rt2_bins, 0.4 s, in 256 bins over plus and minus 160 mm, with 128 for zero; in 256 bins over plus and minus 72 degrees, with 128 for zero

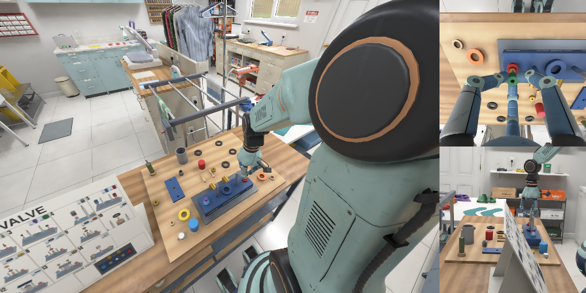R 295 -135 118, -1 0 -100, 50 86 -1, 15, tips 0 -16 146, 14 8 146, -13 7 146. Base. Camera 43 165 634, 60 -39 -69, -55 -84 0

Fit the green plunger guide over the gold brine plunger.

0 128 128 120 128 128 128 255 128 128 128 128 128 128 127 127 128 128 128 128
